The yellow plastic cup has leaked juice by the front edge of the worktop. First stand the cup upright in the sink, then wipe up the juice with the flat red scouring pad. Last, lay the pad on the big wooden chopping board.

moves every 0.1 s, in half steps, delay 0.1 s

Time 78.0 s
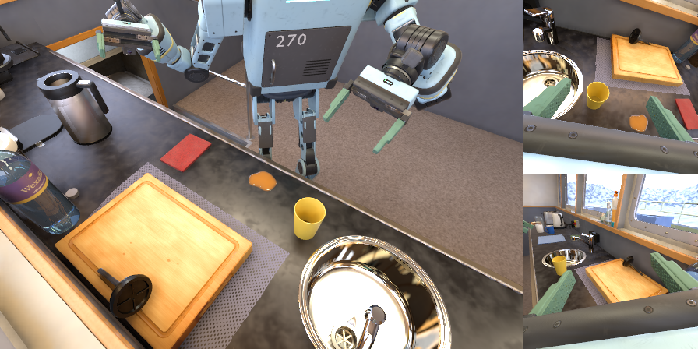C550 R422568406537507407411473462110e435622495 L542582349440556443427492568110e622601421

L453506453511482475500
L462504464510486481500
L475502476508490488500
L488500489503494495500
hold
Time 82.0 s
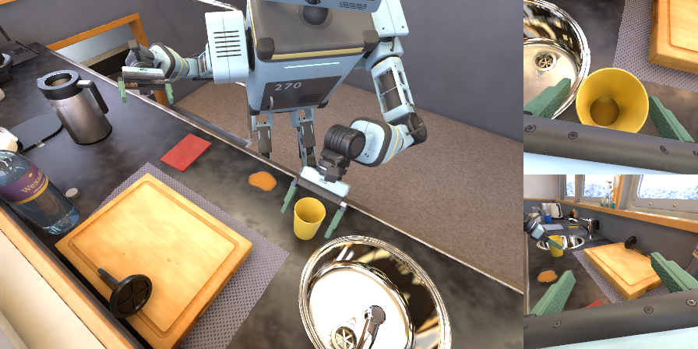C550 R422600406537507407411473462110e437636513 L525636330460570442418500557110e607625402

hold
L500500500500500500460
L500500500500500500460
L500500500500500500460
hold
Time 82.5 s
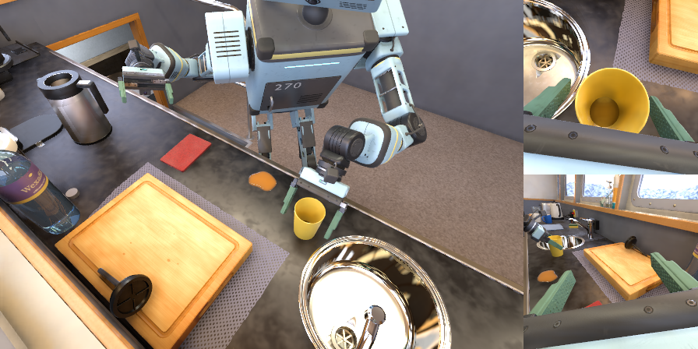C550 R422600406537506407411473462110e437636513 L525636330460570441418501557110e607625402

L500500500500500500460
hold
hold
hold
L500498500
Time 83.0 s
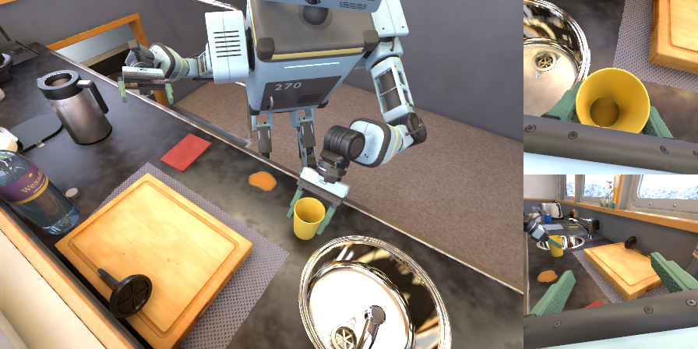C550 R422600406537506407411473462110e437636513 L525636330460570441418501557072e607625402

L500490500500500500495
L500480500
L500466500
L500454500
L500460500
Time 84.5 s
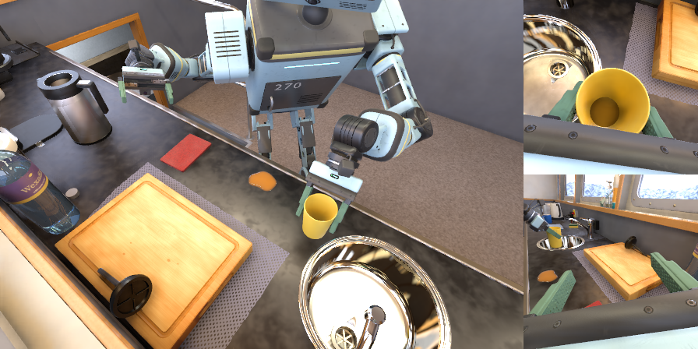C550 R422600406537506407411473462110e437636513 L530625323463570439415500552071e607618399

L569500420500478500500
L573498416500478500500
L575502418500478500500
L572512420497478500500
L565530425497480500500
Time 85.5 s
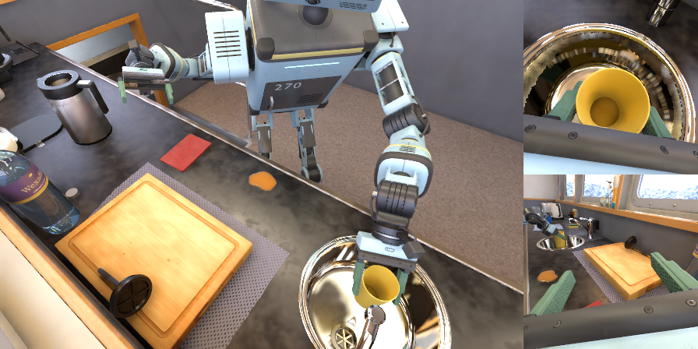C550 R422600405537507407411473462110e437636513 L559646289484571431403500524071e602613396

L498590501
L498568501
L500548503
L498532501
L498524501
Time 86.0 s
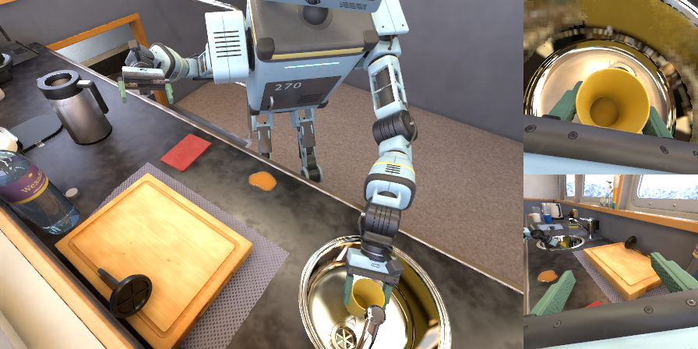C550 R422600405537507407411473462110e437636513 L559665289484571431403500523071e598620399

L500514500
hold
hold
hold
L501506502
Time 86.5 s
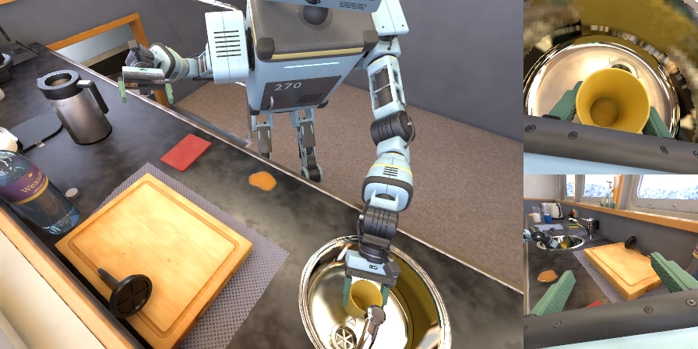C550 R422600406537506407412473462110e437636513 L559667289483570431403500524071e596621399

L503508500500500500539
hold
L500504500
hold
hold
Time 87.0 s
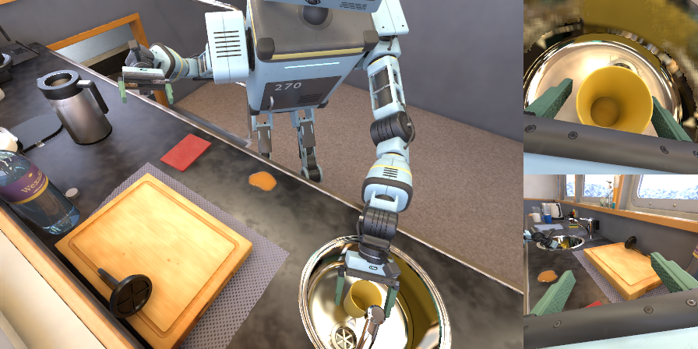C550 R422600405537506407411473462110e437636513 L559668289483570431403500524110e596621399

hold
L502498499
L501488502
L501472504
L502448509
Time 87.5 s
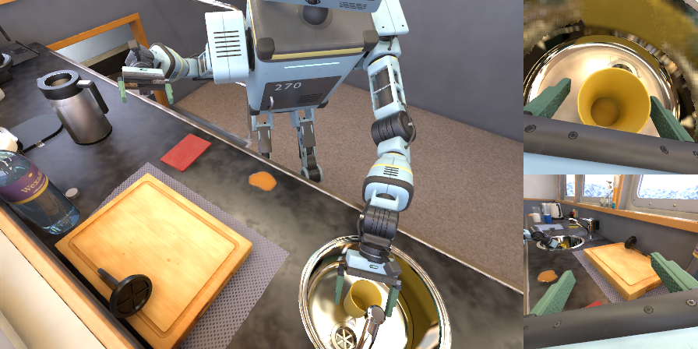C550 R422600405537506407411473462110e437636513 L559666290483570431403500524110e597621399

L501424514
L506410529
L510408544
L517420564e564510517
L518434578
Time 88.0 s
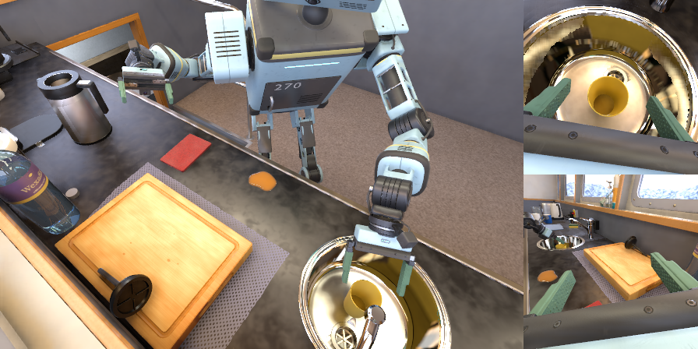C550 R422600406537506407412473462110e437636513 L561645297483570431403500524110e609620400

L519448583
L515458575
L512474555
L507486533
L503494516
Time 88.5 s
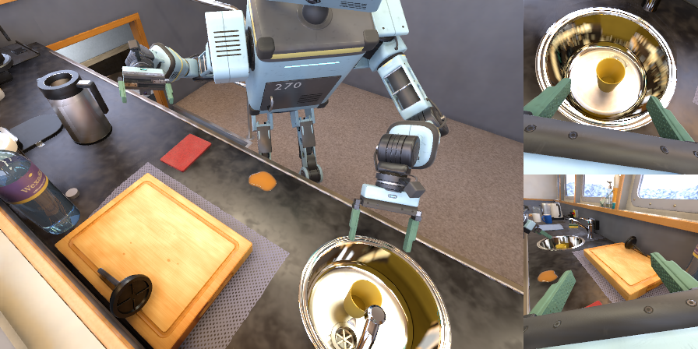C550 R422600406537506407412473462110e437636513 L566633316484570430403501524110e624623406

hold
hold
hold
R500498500 L500496500
R500488500e498484504 L500486500e499486498
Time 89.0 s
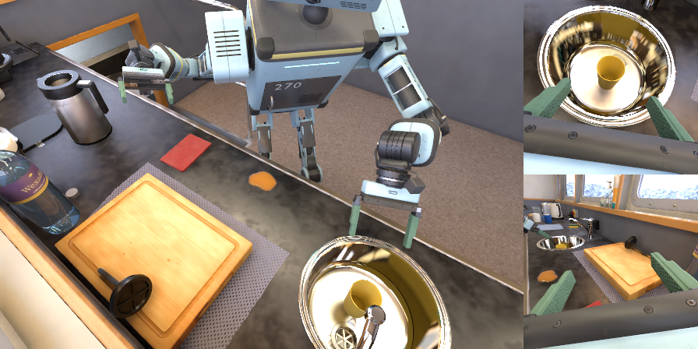C550 R422600405537507407411473462110e437636513 L566632317483570431403500524110e625623406

R498474501e496468508 L500472500e498472501
R500464503e496458508 L499458498e497458503
R500454500e494452508 L500452500e497450503
R500444500e488448507 L500442500e498444501
R500446500497500500500e488450507 L500444500499500498500e500446503
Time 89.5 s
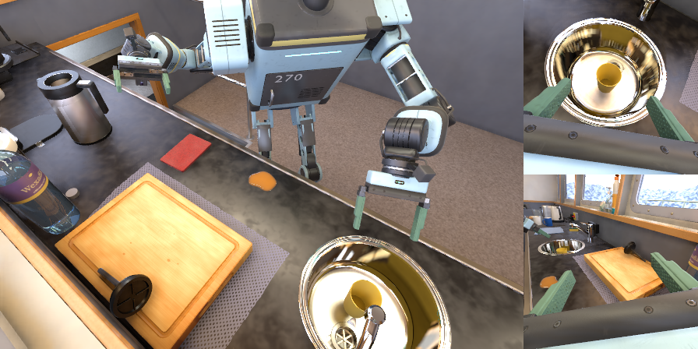C550 R422591406537506407411473462110e436627515 L566622317483570431403500524110e625615407

R500452500e492456506 L500450500e498450504
R500458500e493460504 L500456500e498452507
R500460500e494462502 L500458500498500501500e498452507
R500460500e494462505 L500458500e498452510
R500458503e494460505 L502456499e496448508
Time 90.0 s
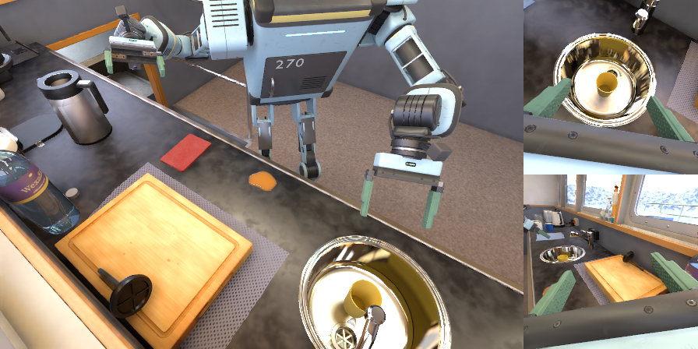C550 R422578406537505407411472463110e433615516 L566609317484569430403501524110e624601408

R500458503e491460505 L500454500e495446509
R500460500e491460505 L501458502e495446512
R500456500e487458506 L500456500e493442514
R500458500e488458507 L500458500e491442515
R500462500e485460507 L500464503e490444516
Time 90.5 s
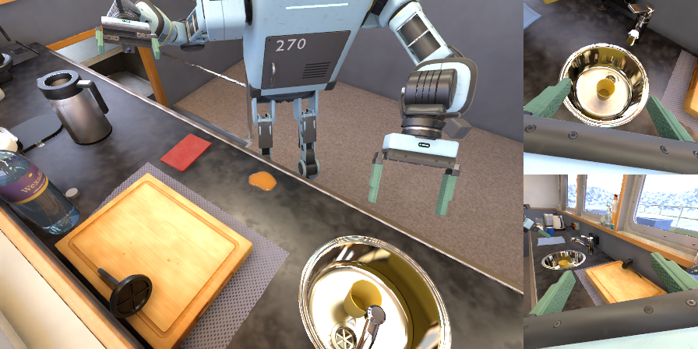C550 R422566406537505407411472463110e430604517 L566596317484569430403501524110e623586411

R499464498e482462510 L500468500e488444520
R499474498e482464510 L500480500e484448521
R500486497503500500500e484474508 L500498500503500500500e484464518
R500498497 L501514502
R500502497503500500500 L501514502503500500500
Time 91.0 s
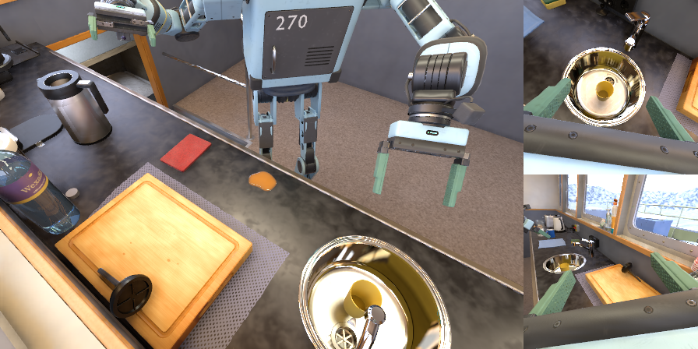C550 R422559406538506407412472462110e426594520 L566591317483570431403500524110e619572416

R500500500
hold
L500494500
hold
R500498497
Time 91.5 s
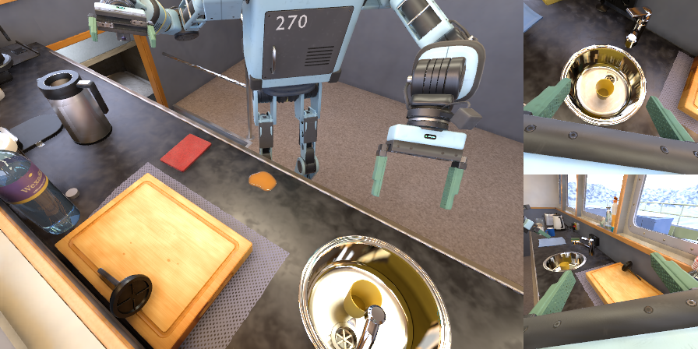C550 R422560406538507408412473462110e425594520 L566592317483571431403500524110e619572416

R503496495496500498500
R505494491493500495500e499500498
R506492485491500492500e496498498
R506490479488500489500e495500497
R508490475486502486500e496504493
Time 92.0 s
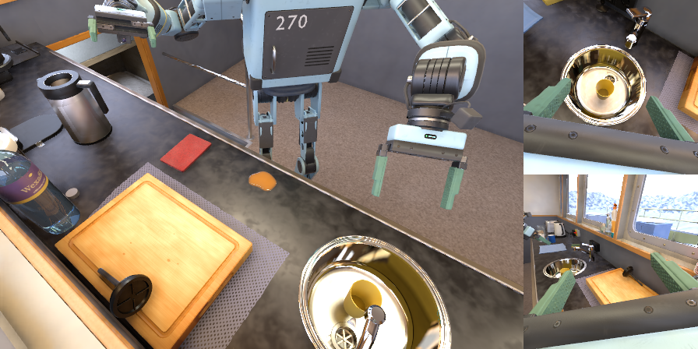C550 R423558403538500407410475463110e425594519 L566592317483570431403500524110e619572416

R507490471486504483500e495504494
R506494469485506481500e495504491
R505496468485508479500e495504491
R500500466485510476500e494504489
R498506463488512473500e493508485
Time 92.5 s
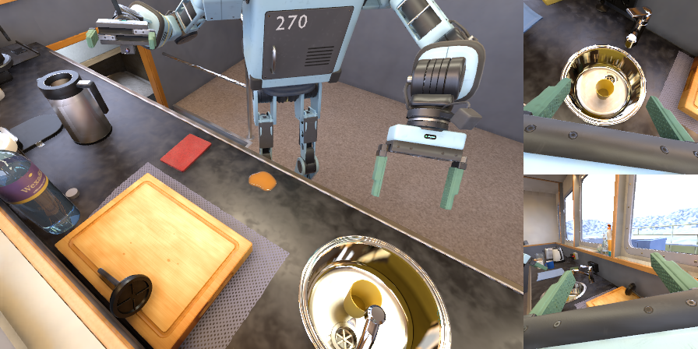C550 R424557395531482407405487471110e423595517 L566592317483571431403500524110e619572416

R495518463493516472500e493504488
R492530462497520471500e493504488
R492538465501522470500e491502486
R490558466507524471500e491502486
R493566469511526473500e494506487
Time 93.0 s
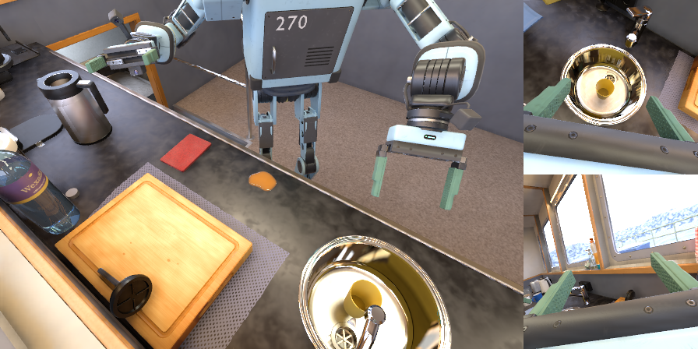C550 R422565384508473404401512488110e421596513 L566593317483571431403500524110e619573416

R497580474518526475500e494506489
R500594482526526478500e490500488
R504598489530524483500e486496486
R509600495533524486500e486500486
R513604503536522491500
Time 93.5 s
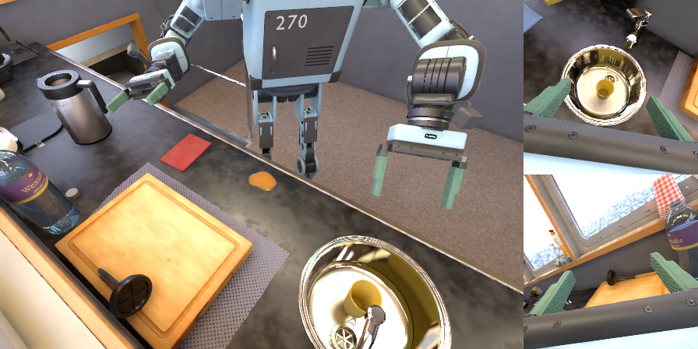C550 R422588379481494402406531516110e420598509 L566592317483570431403500524110e619572416

R516602513537520495500
R518598522539518497500
R521594529540514498500e490500485
R522588533540510501500e486496483
R521580537539508504500e489498483
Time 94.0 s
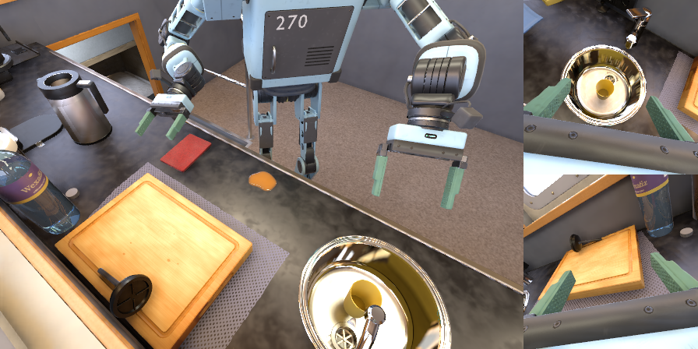C550 R427615384465528411412523542110e418599506 L566592317483570431403500524110e619572416

R520570540535508505500e490500485
R519560539532506505500e490500488
R516548536528504503500e494500489
R514538533524502504500e495500494
R510532528518502503500e496500495
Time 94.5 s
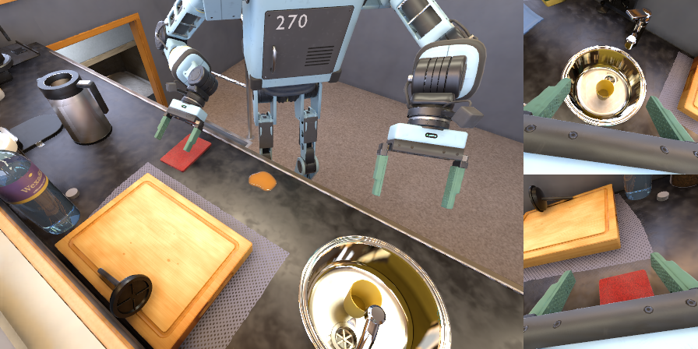C550 R432632395459552425414506551110e415599502 L566591317483570431403500524110e619572416

R505522519514502501500
R503508510
R502506506503500500500
R501502502
hold
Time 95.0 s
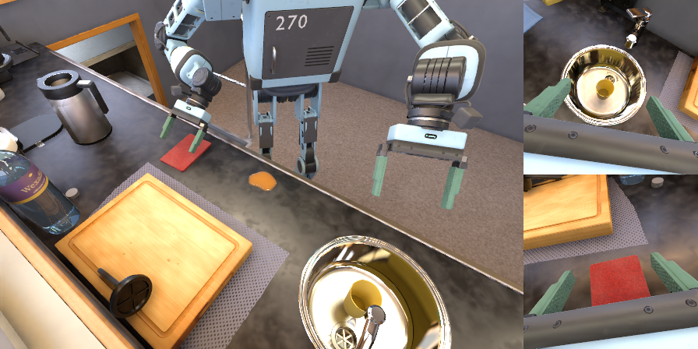C550 R433636399457557430415500552110e415599502 L566592317483570431403500524110e619572416

hold
R502506506502500499500
R507516512503498497500
R512532521506498498500
R513542525506498498500
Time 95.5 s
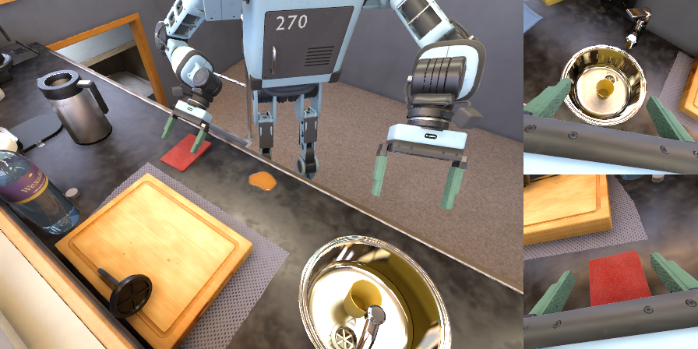C550 R434638400459559431414500551110e415599503 L566592317483570431403500524110e619572416

R509542521503498497500
R507538512502498499500e505500506
R502532506502500499500
R501522502
R500512500
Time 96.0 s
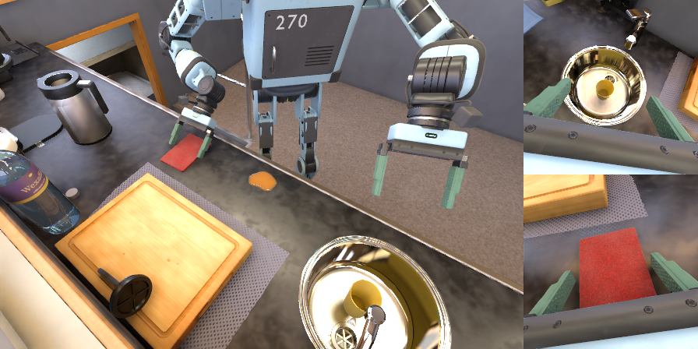C550 R436648404460561432414500551110e418599506 L566592317483570431403500524110e619572416

hold
hold
R500502500500500500479
hold
hold
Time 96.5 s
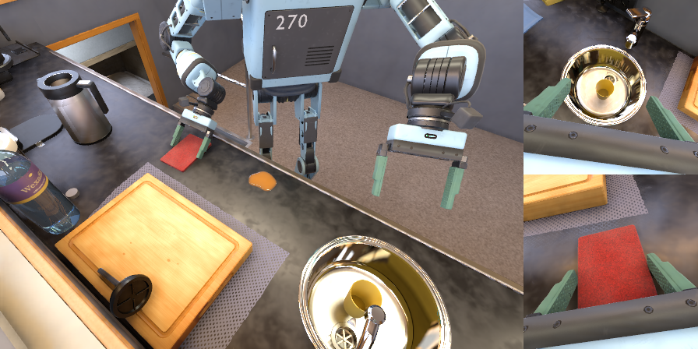C550 R436649404460561432414500551093e418600506 L566592317483570431403500524110e619572416

hold
R500500497
R502494493
R507486486
R513474479
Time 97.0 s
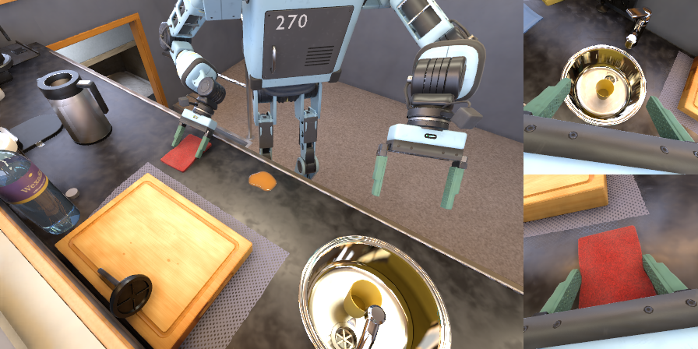C550 R437648403460561432414500551089e418600505 L566592317483570431403500524110e619572416

R517466473
R514468476
R509480485
R505490493
hold
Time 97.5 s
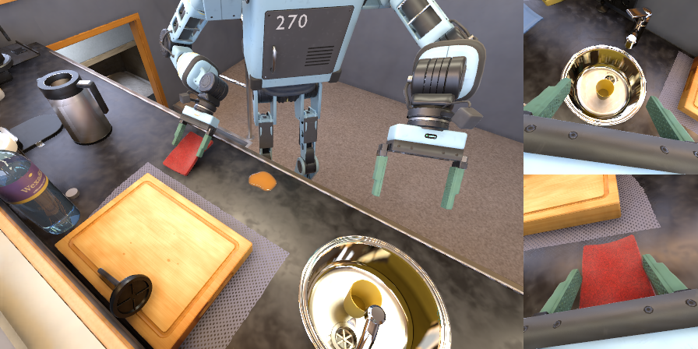C550 R440641398460561432414500551089e419604500 L566592317483570431403500524110e619572416

hold
hold
hold
hold
hold
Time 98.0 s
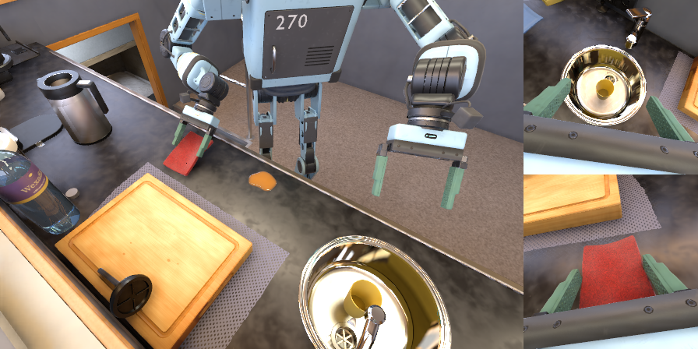C550 R440641398460561432414500551089e419604500 L566592317483570431403500524110e619572416

hold
hold
R509500495
R521498491500498500500
R541498484
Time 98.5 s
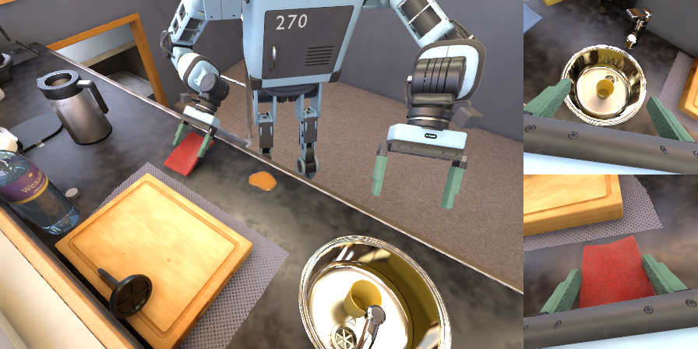C550 R441641397460561432414500550089e420605499 L566592317483570431403500524110e619572416

R562498478500496500500e538542464
R580498471e551552452
R589498466502496499500
R594496464502494499500
R593498465500494500500
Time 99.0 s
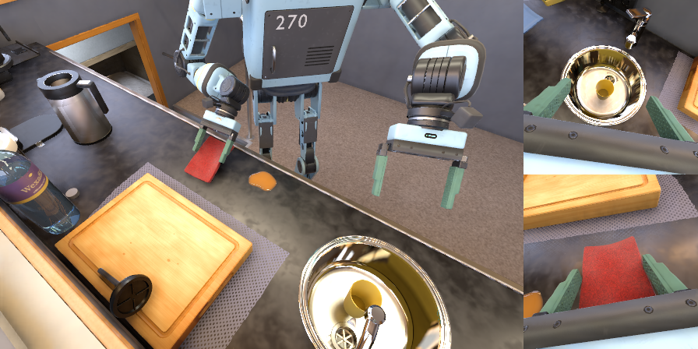C550 R460641390463562431412500548089e431616489 L566592317483570431403500524110e619572416

R584510470500496500500
R571526473500496500500e553524467
R549534481e531514477
R528534490
R513526497
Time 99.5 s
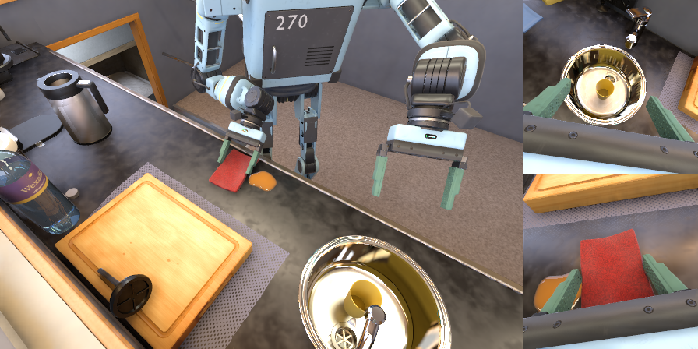C550 R479646383464561430411499545089e447625479 L566592317483570431403500524110e619572416

R504520499
hold
R498504501
hold
hold
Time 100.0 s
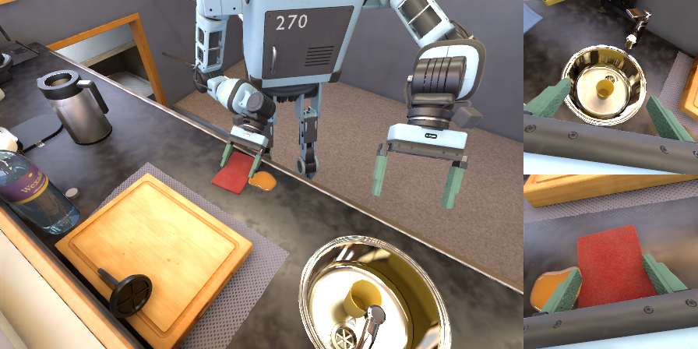C550 R480649383465561429411500545089e449625479 L566592317483570431403500524110e619572416

R502498499
R505492496
R514492491
R521496485
R535498476500498500500
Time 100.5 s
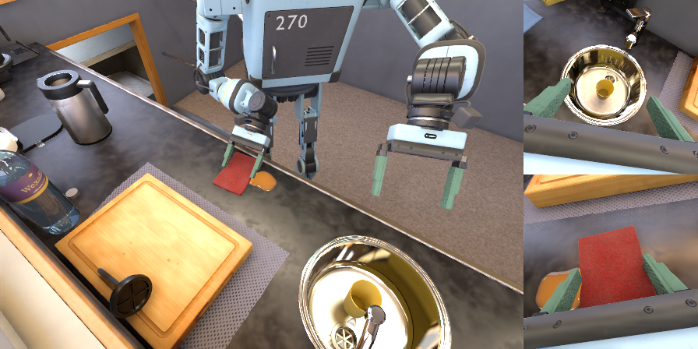C550 R482648381465562429411500545089e450626478 L566592317483570431403500524110e619572416

R544500469
R547500466
R550500466e544506459
R550500466e541504458
R549500468e543502462
